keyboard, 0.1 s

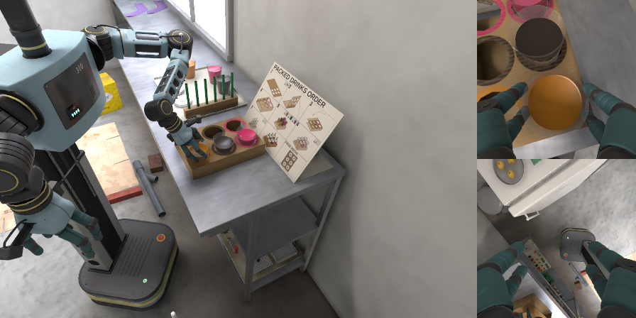R -328 510 283, 0 100 1, -100 0 5, 84, tips 18 -50 132, 19 50 131, -19 50 131, -19 -50 131. L -140 718 779, 49 87 11, 21 0 -98, 71, tips 18 42 131, 19 -45 131, -19 -43 131, -19 40 131. Base. Camera 1698, 1 70 71, 100 -1 0

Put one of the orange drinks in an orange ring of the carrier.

L> r1 z21 thumb 0 11 0 index 0 -11 0 middle 0 -11 0 ring 0 14 0
